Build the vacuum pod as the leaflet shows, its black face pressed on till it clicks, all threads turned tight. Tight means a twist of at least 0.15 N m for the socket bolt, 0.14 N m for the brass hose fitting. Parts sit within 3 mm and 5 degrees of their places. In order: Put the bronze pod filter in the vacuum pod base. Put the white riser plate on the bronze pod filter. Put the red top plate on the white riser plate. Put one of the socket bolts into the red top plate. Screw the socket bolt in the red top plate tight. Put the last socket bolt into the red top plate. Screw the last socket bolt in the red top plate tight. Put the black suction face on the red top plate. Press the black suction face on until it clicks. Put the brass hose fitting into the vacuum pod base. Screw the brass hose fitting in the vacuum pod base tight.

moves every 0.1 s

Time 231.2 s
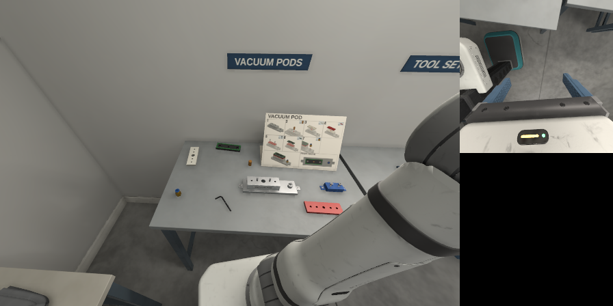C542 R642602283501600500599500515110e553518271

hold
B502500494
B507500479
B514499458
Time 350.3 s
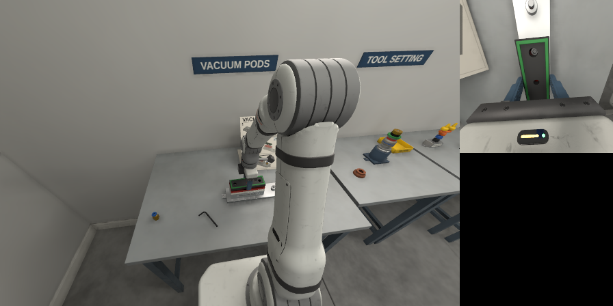C542 R520651368500600501515501401053e528523307

R500512499
R500515499
R500517499
R500519499
R500520499
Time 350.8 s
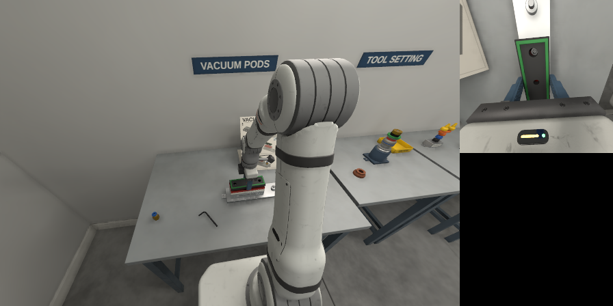C542 R520652369500600501515501401053e527523308

R500521499
hold
R500521499
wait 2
R500511499499500500512
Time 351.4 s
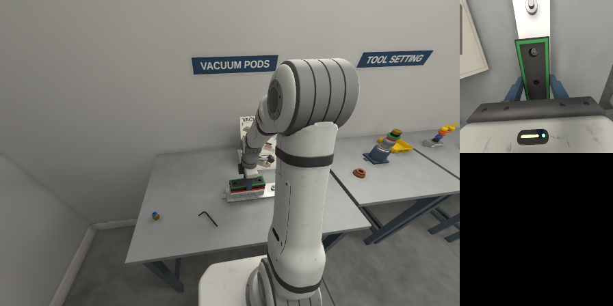C542 R520652369500600501515501401053e527523308

R500503499
R500501499
R500500499
hold
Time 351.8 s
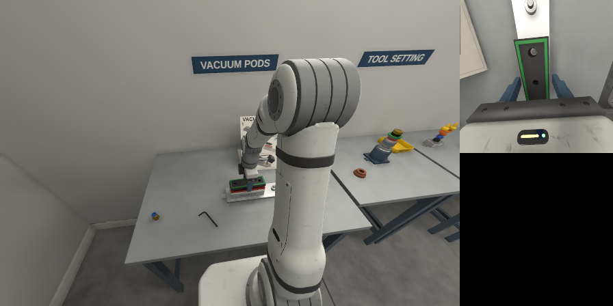C542 R520652368500600500515500401065e528523306

hold
hold
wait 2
R500496500
R500491500
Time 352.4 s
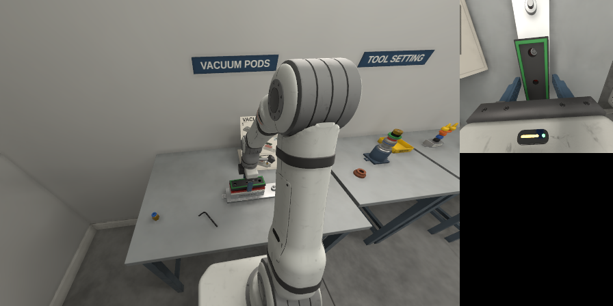C542 R520651368500600500515500401065e528523306

R500488499
R500488499
R500493500
hold
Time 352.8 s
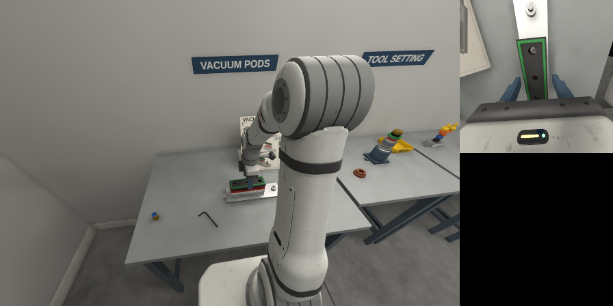C542 R520647367500600500515500401065e528522302

hold
hold
R500500500500500500460
R500500500500500500460
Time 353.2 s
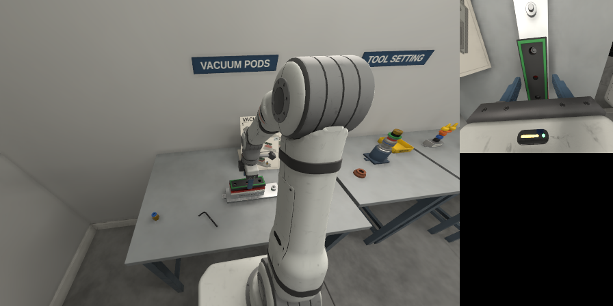C542 R520647368500600500515500401060e528522303

R500500500500500500460
R500500499500500500460
R500500500500500500460
R500500500
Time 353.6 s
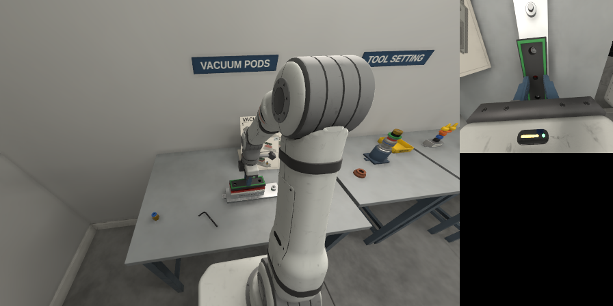C542 R520647368500600500515500401024e528522302

hold
hold
hold
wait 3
R500501500
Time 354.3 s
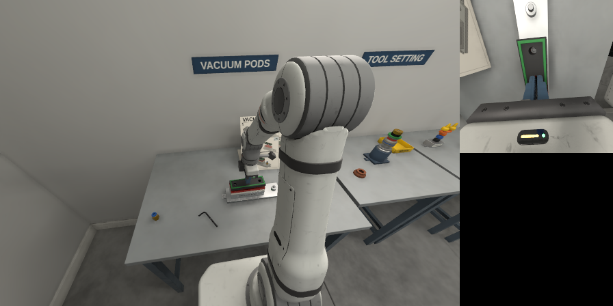C542 R520647367500600500515500401004e528522302

R500503500
R500505500
R500506500
R500506500
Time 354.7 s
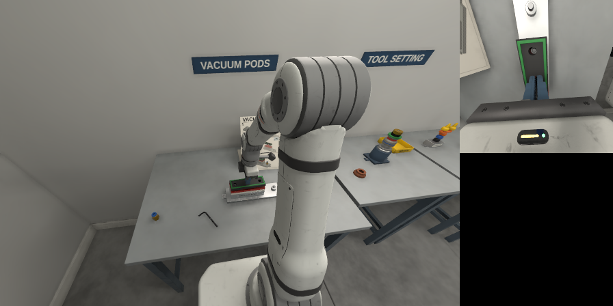C542 R520648368500600500515500401004e528522304

R501506500
R500508500
R500510500
R500513500
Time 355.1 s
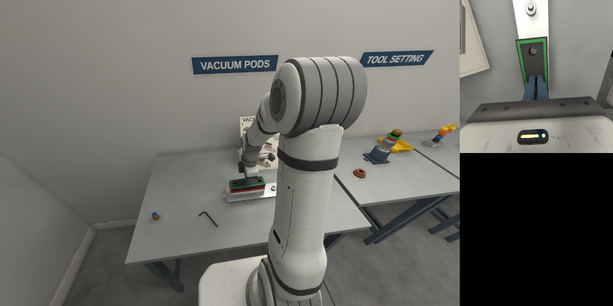C542 R520649368501600500515500401004e528522305

R500515500
R500518500500500501500
R500501502500500500500
R500501501
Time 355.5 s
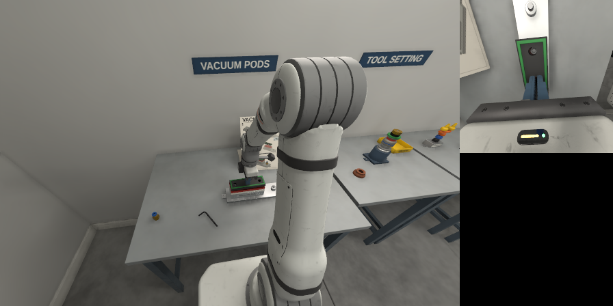C542 R520649368501600500515500401004e528522305

R500501501500500501500
hold
hold
hold
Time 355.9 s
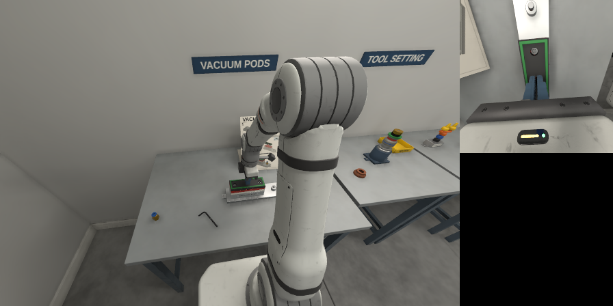C542 R520649368500600500515500401004e528522304

R500499499
R500503499
R500508499
R500510500
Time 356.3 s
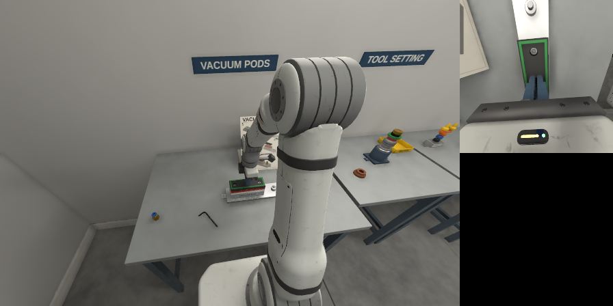C542 R520650368500600500515500401004e528523305

R500510500
R500513500
R500515500
R500516500
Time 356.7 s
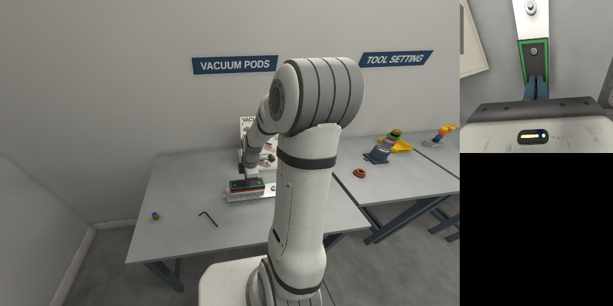C542 R520650368500600501515501401003e528523306

R500517500
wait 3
R500513500499500500540
R500509500499500500540
R500501500500500500540
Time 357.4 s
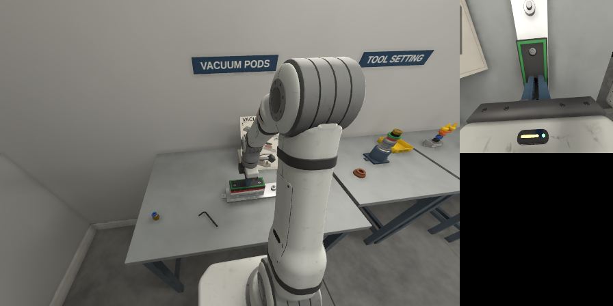C542 R520650367500600500515500401011e528523306

R500494502501500500540
R500489501499500500540
R500486500500500500540
R500490500500500500540
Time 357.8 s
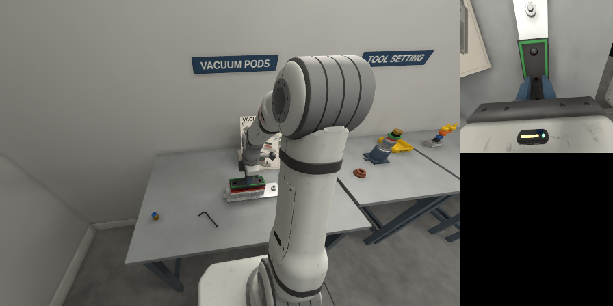C542 R520646368500600500515500401023e528522303

R500498501500500500540
R500500500500500500540
R500500499500500500540
R500499499500500500540
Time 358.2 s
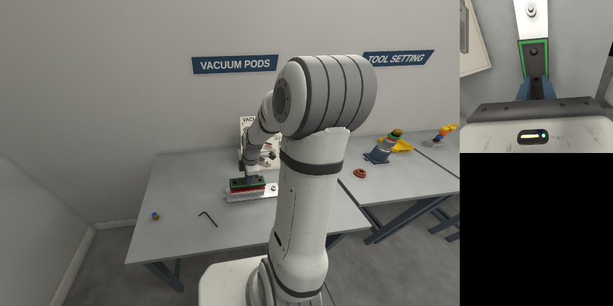C542 R520646367500600500515500401023e528521302

R500500500500500500540
R500500500500500500540
R500500500500500500540
R500500500500500500540
R500500500500500500540
R500500500500500500540
R500499500500500500540
R500499500500500500540
R500500500500500500540
R500500500500500500540
R500500500500500500540
R500499500500500500540
R500499500500500500540
R500500500500500500540
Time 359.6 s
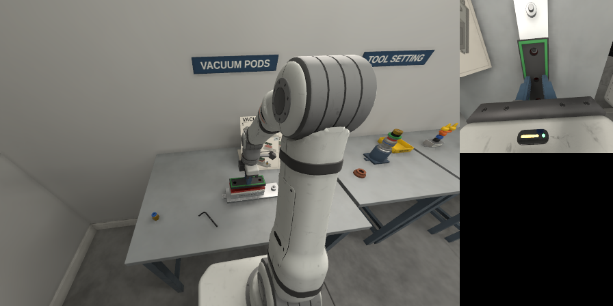C542 R520646368500600500515500401023e528521302

R500500500500500500540
R500500499500500500540
R500499500500500500540
R500499500500500500540
R500501500500500500540
R500506499500500500540
R500511500500500500540
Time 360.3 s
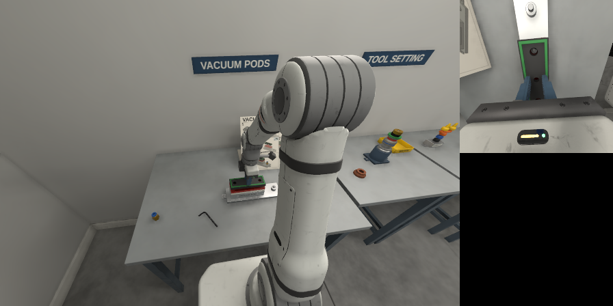C542 R520647367500600500515500401023e528522303

R500514500500500500540
R500515500500500500477
R500516500
hold
